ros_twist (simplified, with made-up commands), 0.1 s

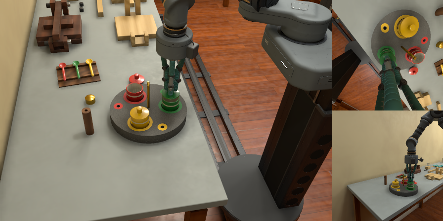R 489 53 990, 1 -1 -100, 97 26 0, 16. Base. Camera 677 845 1647, -16 -72 -68, -98 19 3

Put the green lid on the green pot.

twist: {linear: {x: -0.001, y: 0.002, z: -0.013}, angular: {x: 0.00, y: 0.00, z: 0.00}}
gripper: {position: 0.000}
cmd_vel: {linear: {x: 0.000, y: 0.000}, angular: {z: 0.00}}
